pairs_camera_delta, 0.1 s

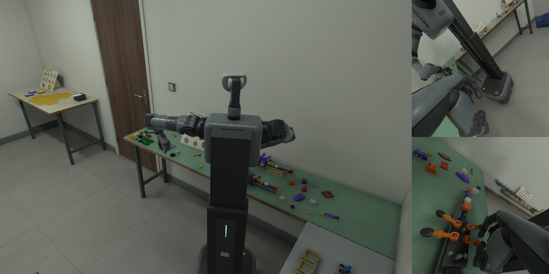R 283 310 1738, 1 89 46, 50 39 -77, 6, tips 17 30 107, 25 62 109, 6 43 72, -13 41 62. L -312 110 1881, 2 90 44, -70 -31 65, 13, tips 17 -26 108, 26 -67 109, 6 -44 74, -13 -40 67. Base. Camera 1889, 0 -89 -46

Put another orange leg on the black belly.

R: grip=-1 thumb thumb_x=+0 thumb_y=+1 thumb_z=+0 index index_x=+0 index_y=+0 index_z=+0 middle middle_x=+0 middle_y=+0 middle_z=+3 ring ring_x=+0 ring_y=-1 ring_z=+3 | L: grip=+1 thumb thumb_x=+0 thumb_y=+1 thumb_z=+0 index index_x=+0 index_y=+0 index_z=+0 middle middle_x=+0 middle_y=+0 middle_z=-1 ring ring_x=+0 ring_y=+0 ring_z=+0 | base forward=+0 left=+0 turn_left=+0.0
